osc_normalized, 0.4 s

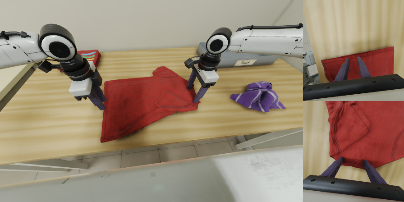R 458 -261 15, 0 0 -100, 100 1 0, 85. L 421 175 54, 3 0 -100, 100 5 3, 32. Base. Head -7 54. Camera 142 -8 428, 58 -7 -81, -12 -99 0

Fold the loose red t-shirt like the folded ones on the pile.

[0.000, 0.000, 0.000, 0.000, 0.000, 0.000, -0.33, -0.535, -0.060, -0.023, -0.008, 0.022, 0.020, 0.45, 0.000, 0.000, 0.000, 0.000, 0.000]
